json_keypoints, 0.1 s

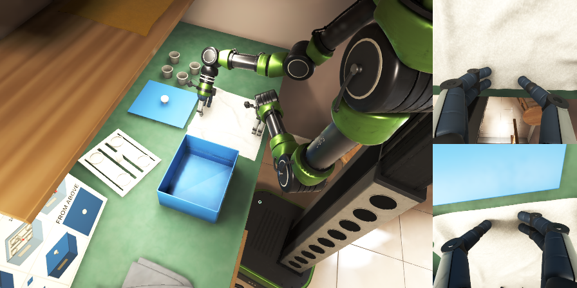R 553 -135 17, 0 0 -100, 14 -99 0, 45, tips 0 -32 146, 12 30 146, -12 30 146. L 301 -169 17, 0 -1 -100, 14 -99 1, 45, tips 0 31 145, 12 -31 147, -12 -31 147. Base. Camera 183 618 934, 21 -54 -81, -88 -47 9
{"right": {"points": [553.9, -135.2, 137.2, 549.0, -102.8, 17.2, 557.9, -167.1, 17.1], "thumb": [0.0, -31.9, 145.6], "index": [11.5, 29.8, 146.2], "middle": [-11.5, 30.4, 146.3]}, "left": {"points": [300.9, -168.4, 137.5, 305.6, -201.4, 17.6, 296.7, -136.7, 17.3], "thumb": [0.0, 31.4, 145.3], "index": [11.5, -30.9, 146.6], "middle": [-11.5, -31.0, 146.6]}, "base": [0.0, 0.0, 0.000]}

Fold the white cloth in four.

{"right": {"points": [553.8, -135.6, 133.9, 549.0, -103.1, 13.9, 557.9, -167.8, 13.9], "thumb": [0.0, -32.0, 145.7], "index": [11.5, 30.3, 146.4], "middle": [-11.5, 30.3, 146.3]}, "left": {"points": [300.1, -167.7, 133.7, 304.8, -200.4, 13.9, 296.1, -136.5, 13.5], "thumb": [0.0, 31.5, 145.2], "index": [11.5, -30.7, 146.7], "middle": [-11.5, -30.6, 146.8]}, "base": [-0.1, 0.1, 0.000]}
